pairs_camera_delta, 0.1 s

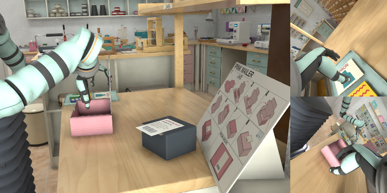R -171 15 814, 9 93 36, -32 -32 89, 34, tips 13 16 105, 17 63 105, 3 63 105. L -213 -63 1356, 4 96 26, -98 8 -18, 63, tips 13 -2 105, 18 -77 106, 3 -77 105. Base. Camera 1142, -3 -97 -26

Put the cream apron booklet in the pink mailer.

R: position x=+0 y=+0 z=+0 rotation rx=+0.1 ry=+0.0 rz=+0.0 grip=+1 thumb thumb_x=+0 thumb_y=+0 thumb_z=+0 index index_x=+0 index_y=+0 index_z=+0 middle middle_x=+0 middle_y=+0 middle_z=+0 | L: position x=+0 y=+8 z=+14 rotation rx=+0.0 ry=+0.0 rz=+0.0 grip=+17 thumb thumb_x=+0 thumb_y=+11 thumb_z=-1 index index_x=+0 index_y=-10 index_z=-1 middle middle_x=+0 middle_y=-11 middle_z=+0 | base forward=+0 left=+0 turn_left=+0.0
